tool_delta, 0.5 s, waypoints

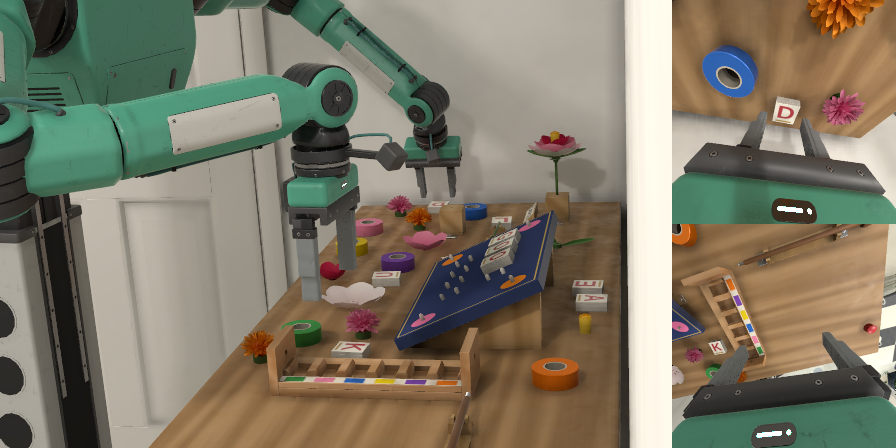R -36 380 1243, -1 100 -1, -34 -1 -94, 110. L 172 531 2269, 9 93 36, -97 0 24, 49. Base. Camera 578, -2 25 97, 100 8 0

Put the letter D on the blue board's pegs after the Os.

R500500500500500500500 L502503528501500503500 B500500500
